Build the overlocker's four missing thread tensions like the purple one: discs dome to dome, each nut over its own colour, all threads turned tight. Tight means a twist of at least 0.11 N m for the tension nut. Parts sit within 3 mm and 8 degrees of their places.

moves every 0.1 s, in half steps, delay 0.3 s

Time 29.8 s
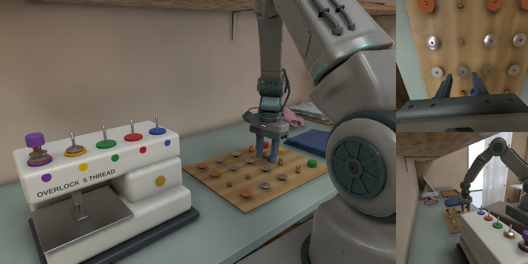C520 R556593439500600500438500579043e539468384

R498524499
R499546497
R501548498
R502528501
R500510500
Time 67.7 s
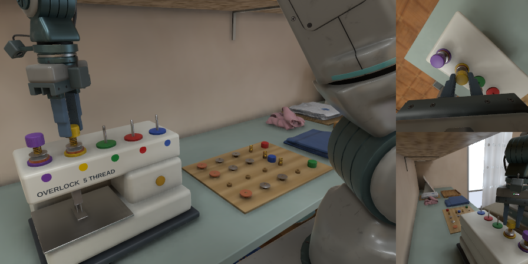C520 R442544371500600500514500599027e509451325

hold
R500500500500474500500
R500500500500432500500
R500500500500398500500
R502500501500384500500
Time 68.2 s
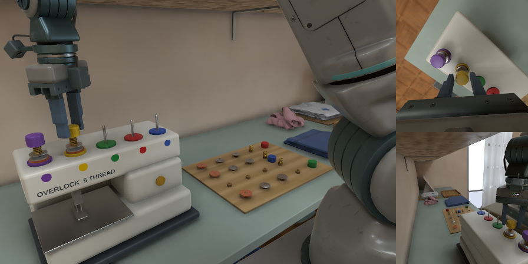C520 R442544371500600500513500599036e509451325

R500500500500382500500
R502500501500382500500
R500500500500384500500
R502500501499384502500
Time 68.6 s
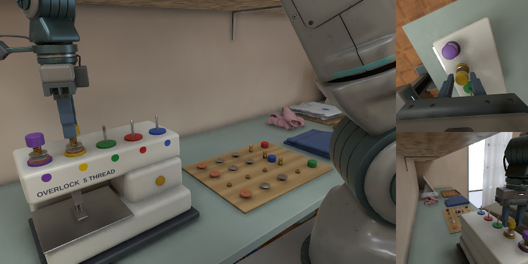C520 R442544371500600500446500584036e511451329

R500498500500384500500
R502498501500382500500
R500500500500382500500
R500500500500382500500
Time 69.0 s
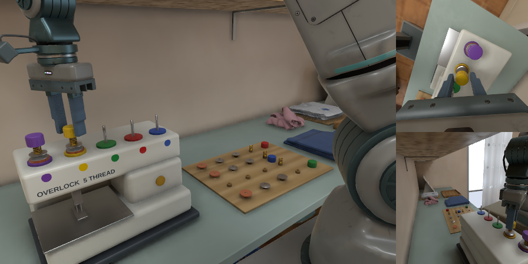C520 R442544371500600500404500529036e513450332

R500500500500384500500
R500500500500384500500
R502500501500384500500
R502500501500382500500
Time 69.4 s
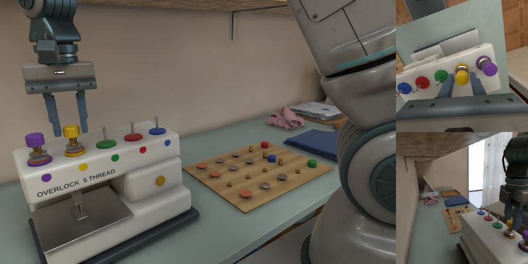C520 R442544371500600500419500441036e515450337

R500500500499382502500
R500500500499382502500
R502500501502384501500
R500500500502384501500
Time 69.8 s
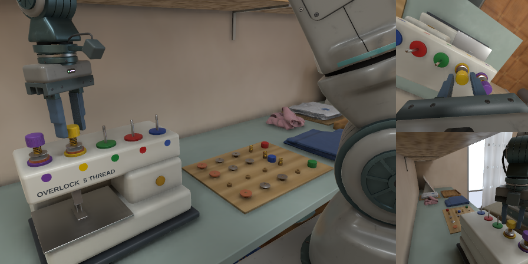C520 R442544371500600500477500403036e516450340

R500500500500382500500
R500500500500382500500
R502500501500384500500
R500498500502384501500
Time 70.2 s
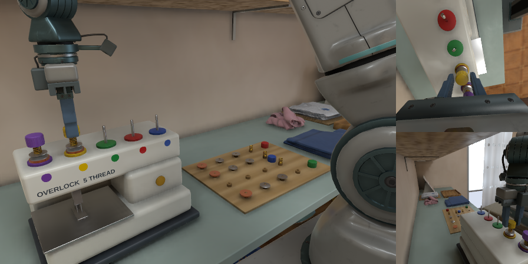C520 R442544371500600500555500417036e518450344

R499500502500408500500e506502511
R500500500500450500500
hold
hold
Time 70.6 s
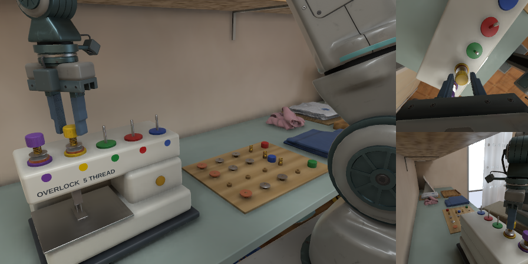C520 R442544371500600500600500493036e520452349

R502500501500500500482
hold
hold
hold
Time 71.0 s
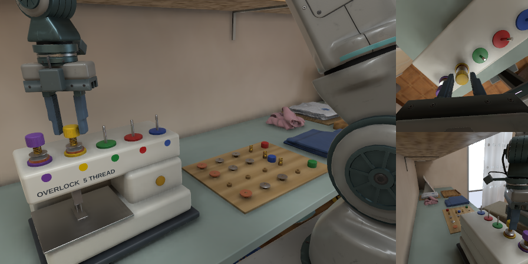C520 R442544371500600500600500505036e520451349

R500500500500526500500
R500500500500568500500
R500500500500602500500
R500500500500616500500
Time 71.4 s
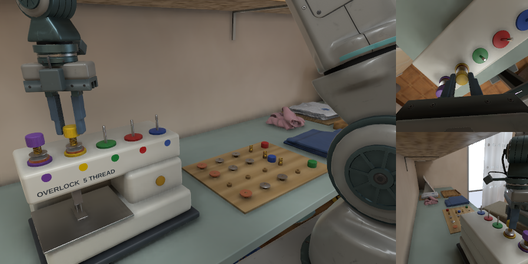C520 R442544371500600500600500505027e520451349

R500500500500618500500
R500500500500618500500
R500500500500616500500
R500500500500616500500
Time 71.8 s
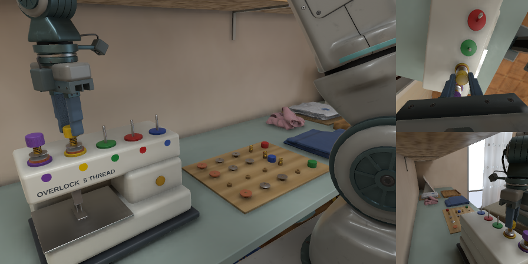C520 R442544371500600500580500439027e519451346

R500500500500618500500
R500500500498618499500
R500502500498618499500
R500502500500616500500
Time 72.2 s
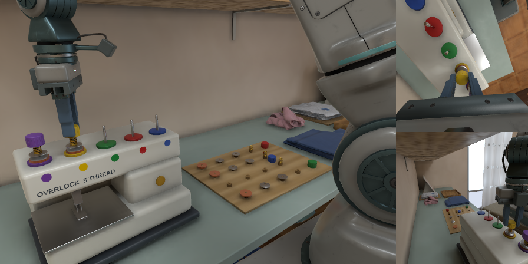C520 R442544371500600500511500401027e517450341

R500502500500616500500
R500502500498618499500
R500502500498618499500
R500502500500618500500
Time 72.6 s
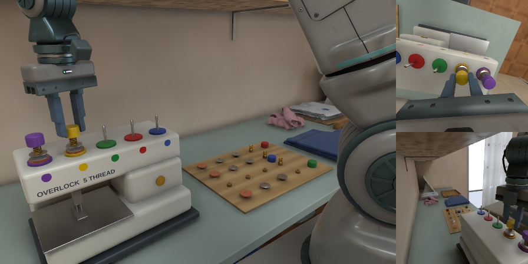C520 R442544371500600500428501431027e515450337

R500502500500616500500
R500502500500616500500
R500502500500618500500
R500502500500618500500
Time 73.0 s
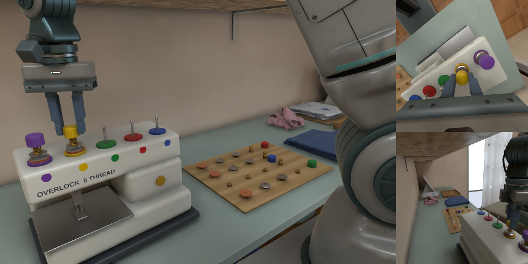C520 R442544371500600500400500496027e514450334

R500502500500618500500
R500502500498616499500
R500502500498616499500
R500502500498618499500
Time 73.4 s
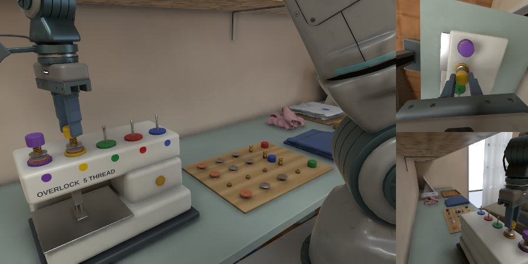C520 R442544371500600500429500570027e512450330

R500502500498594499500
R500502500498550499500
hold
hold
